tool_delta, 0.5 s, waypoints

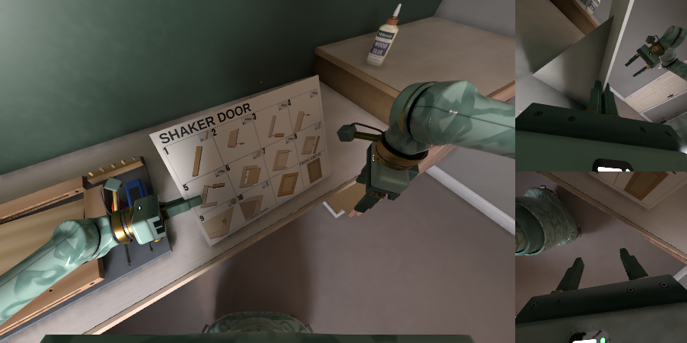R 230 367 220, 0 100 1, 34 0 94, 66. L -139 386 212, 88 12 47, 46 -50 -73, 3. Base. Head 0 53. Camera 1270, 0 80 60, 100 0 0

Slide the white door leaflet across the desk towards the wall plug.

R500500500 L529449498500500501501 B500500500
